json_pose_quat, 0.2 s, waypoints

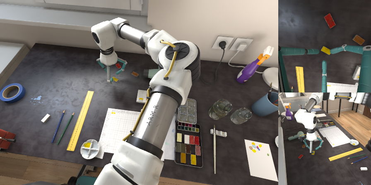R 647 -49 17, 0 1 -100, -40 -92 -1, 39, tips 0 -26 167, 23 13 167, -23 13 167. Base. Camera 172 -259 675, 52 7 -85, 14 -99 1
{"arm": {"position": [0.647, -0.049, 0.017], "rotation": [0.005, -0.979, 0.205, 0.002], "gripper": 0.039, "thumb": [0.000, -0.026, 0.167], "index": [0.023, 0.013, 0.167], "middle": [-0.023, 0.013, 0.167]}, "base": [0.000, 0.000, 0.000]}

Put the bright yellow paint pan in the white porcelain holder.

{"arm": {"position": [0.648, -0.049, 0.000], "rotation": [0.001, -0.979, 0.205, 0.000], "thumb": [0.000, -0.025, 0.167], "middle": [-0.024, 0.012, 0.167]}}
